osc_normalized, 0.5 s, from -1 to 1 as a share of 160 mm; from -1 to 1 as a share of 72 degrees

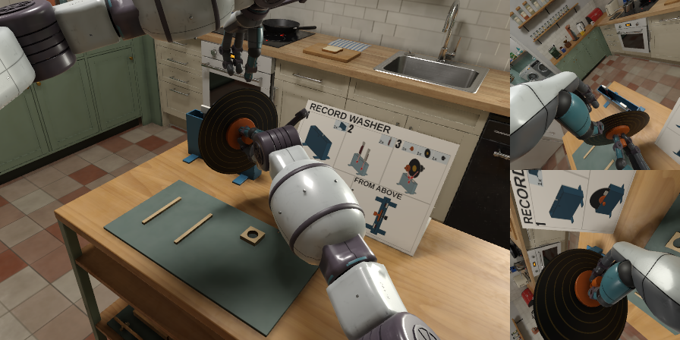R 848 298 218, 34 94 0, 40 -14 -91, 7, tips 21 41 152, 30 71 154, 5 65 154. L 861 330 388, 0 0 -100, -33 -94 -1, 34, tips 22 -31 153, 30 -85 154, 6 -85 154. Base. Camera 138 -236 698, 68 48 -55, 60 -80 5

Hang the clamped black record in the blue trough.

[0.000, 0.000, 0.000, 0.000, 0.000, 0.000, 1.00, 0.000, 0.000, 0.000, 0.000, 0.000, 0.000, 0.000, 0.000, 0.000, -0.005, 0.004, -0.141, -0.025, 0.011, -0.020, 0.58, -0.001, -0.029, 0.002, 0.000, 0.031, 0.000, 0.000, 0.030, 0.000, 0.000, 0.000, 0.000]
